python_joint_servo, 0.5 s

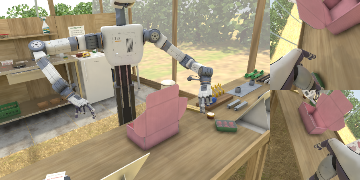R joints 89 78 -125 109 -59 23 112, 438 -312 139, 12 4 -99, 43 90 9, 96, tips 15 -12 123, 24 102 125, 6 106 125, -10 40 67, -22 39 60. L joints 3 51 -5 96 64 -55 -41, 520 406 115, 15 15 -98, -75 66 -2, 96, tips 15 12 123, 24 -101 126, 6 -106 125, -10 -40 66, -21 -39 60. Torso joints 818. Base. Camera 1471 -194 669, -92 17 -36, 21 98 -7
right.servo_j([1.552, 1.363, -2.177, 1.896, -1.023, 0.401, 1.954])
right.gripper.move(0.096)
right.move_thumb(0.015, -0.012, 0.123)
right.move_index(0.024, 0.102, 0.125)
right.move_middle(0.006, 0.106, 0.125)
right.move_ring(-0.010, 0.040, 0.067)
right.move_little(-0.022, 0.039, 0.060)
left.servo_j([0.056, 0.885, -0.095, 1.678, 1.122, -0.967, -0.712])
left.gripper.move(0.096)
left.move_thumb(0.015, 0.012, 0.123)
left.move_index(0.024, -0.101, 0.126)
left.move_middle(0.006, -0.106, 0.125)
left.move_ring(-0.010, -0.040, 0.066)
left.move_little(-0.021, -0.039, 0.060)
torso.move(0.818)
base.move(0.000, 0.000, 0.000)

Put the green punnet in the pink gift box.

right.servo_j([1.552, 1.364, -2.177, 1.897, -1.022, 0.401, 1.953])
right.move_index(0.024, 0.106, 0.124)
left.servo_j([0.343, 0.772, -0.184, 1.285, 0.893, -0.883, -0.661])
left.move_thumb(0.016, 0.012, 0.123)
left.move_index(0.024, -0.106, 0.124)
left.move_ring(-0.010, -0.041, 0.066)
left.move_little(-0.021, -0.040, 0.060)
